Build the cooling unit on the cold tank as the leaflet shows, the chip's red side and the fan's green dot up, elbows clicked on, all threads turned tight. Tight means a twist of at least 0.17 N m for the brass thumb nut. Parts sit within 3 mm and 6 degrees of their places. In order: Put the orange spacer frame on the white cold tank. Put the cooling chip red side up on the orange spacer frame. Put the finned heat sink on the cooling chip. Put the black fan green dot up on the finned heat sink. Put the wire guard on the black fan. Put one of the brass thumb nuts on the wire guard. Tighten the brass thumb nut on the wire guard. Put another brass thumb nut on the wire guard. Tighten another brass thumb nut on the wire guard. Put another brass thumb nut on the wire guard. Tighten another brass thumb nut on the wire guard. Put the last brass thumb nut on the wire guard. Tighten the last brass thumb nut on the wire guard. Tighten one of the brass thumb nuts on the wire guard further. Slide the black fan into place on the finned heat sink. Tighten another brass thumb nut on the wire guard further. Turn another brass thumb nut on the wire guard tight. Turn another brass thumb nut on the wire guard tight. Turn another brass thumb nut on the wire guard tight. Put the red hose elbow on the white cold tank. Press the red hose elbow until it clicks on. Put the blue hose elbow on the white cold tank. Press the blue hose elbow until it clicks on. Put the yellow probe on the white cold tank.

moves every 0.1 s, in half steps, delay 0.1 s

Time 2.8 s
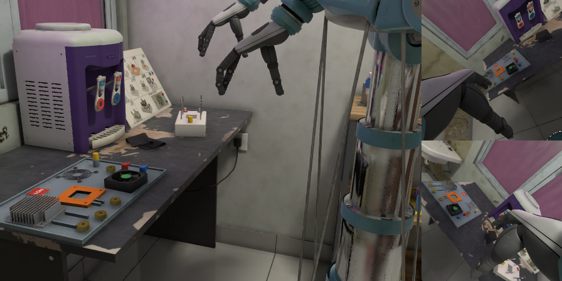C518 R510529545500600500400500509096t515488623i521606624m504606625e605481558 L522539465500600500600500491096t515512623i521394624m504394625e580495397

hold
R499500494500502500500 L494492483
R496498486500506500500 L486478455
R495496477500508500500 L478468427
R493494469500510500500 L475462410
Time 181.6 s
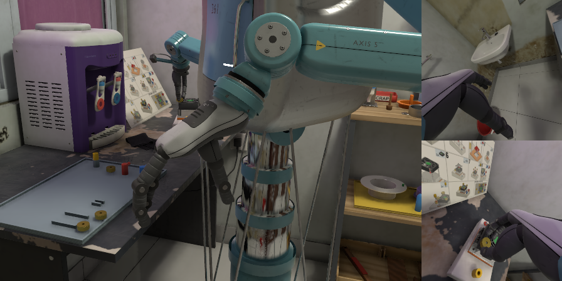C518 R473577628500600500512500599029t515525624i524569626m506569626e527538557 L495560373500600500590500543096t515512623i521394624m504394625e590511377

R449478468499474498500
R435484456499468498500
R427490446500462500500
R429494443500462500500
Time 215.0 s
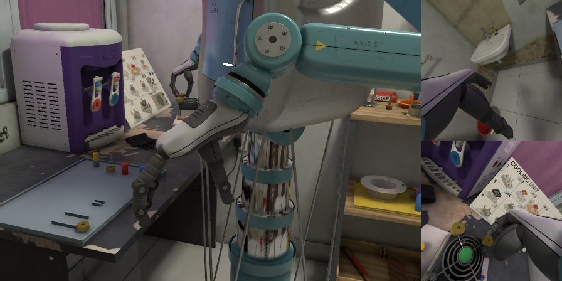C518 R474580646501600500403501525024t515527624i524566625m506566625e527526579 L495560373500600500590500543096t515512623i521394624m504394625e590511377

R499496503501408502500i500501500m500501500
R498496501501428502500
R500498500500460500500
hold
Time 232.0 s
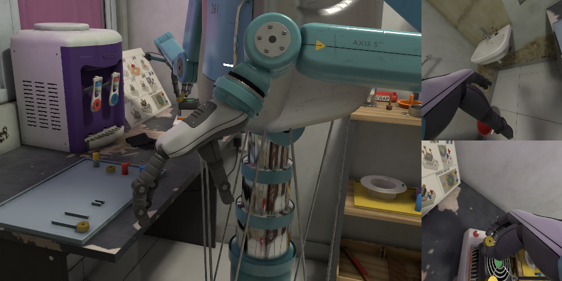C518 R473580646500600500546500589024t514527625i524566625m506566625e492543558 L495560373500600500590500543096t515512623i521394624m504394625e590511377

R501500502501390502500
R501500502499392503500m500501501
R501500502498392501500
R502500503498392501500
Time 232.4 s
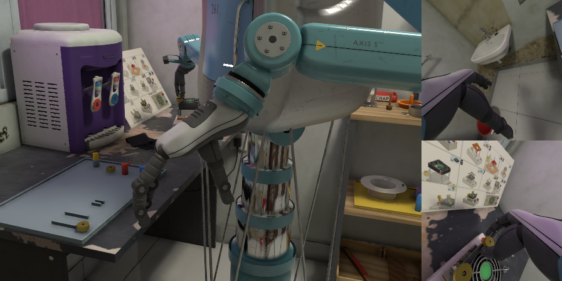C518 R473580646501600500468500595026t515526625i524567625m506567625e516540561 L495560373500600500590500543096t515512623i521394624m504394625e590511377

R502500503497392502500e560434578
R502498503497392502500
R500500504498390501500e492444585
R500498504499390503500
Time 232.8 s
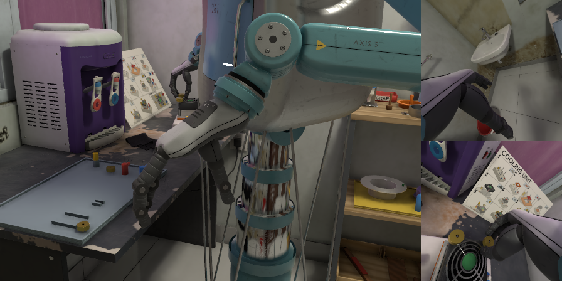C518 R473580646501600500410501543026t515526625i524567625m506567626e530527576 L495560373500600500590500543096t515512623i521394624m504394625e590511377

R499498503499394503500
R499498503498408501500
R498498501500428500500
R498498501500460500500
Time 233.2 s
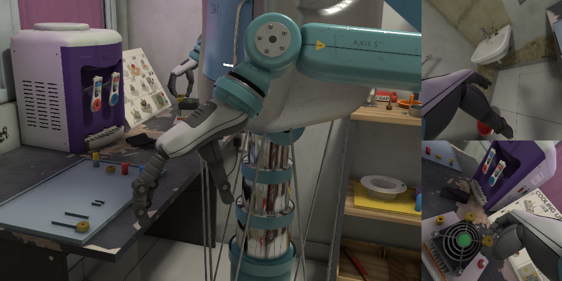C518 R473580646500600500405500469026t515526625i524567625m506567626e520516594 L495560373500600500590500543096t515512623i521394624m504394625e590511377

R500498500500486500500
hold
hold
R498500501500502500500t500504500i499497500m500497500
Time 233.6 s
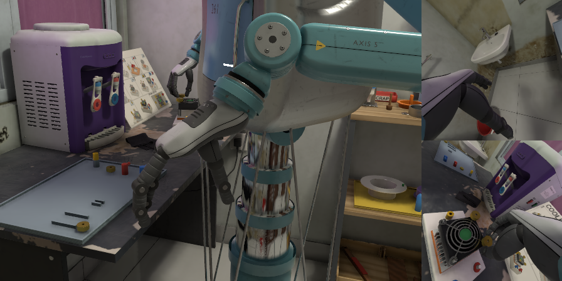C518 R473579646500600500412500452026t515526625i524567625m506567626e515513598 L495560373500600500590500543096t515512623i521394624m504394625e590511377

R497502499500506500500t500506500i499495500m500494500
R497502499500510500500
R500500500500514500500t500502499m500498499
R498500501500530500500t501506498i500499499m500499499
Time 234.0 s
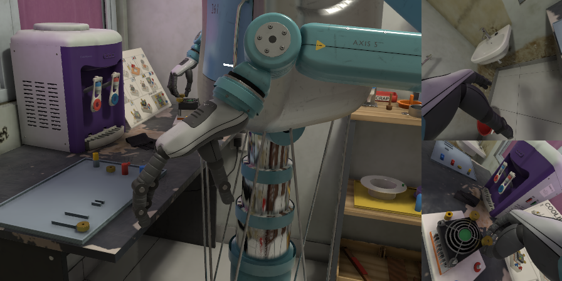C518 R473580646500600500410500456020t515528625i524564625m506563626e516514597 L495560373500600500590500543096t515512623i521394624m504394625e590511377

R499500498500548500500t501511497i500497499m500497498
R499500498500572500500t502515496i499495498m500496498
R499500498500592500500
R498500497500602500500i499494499m500496499e545550421
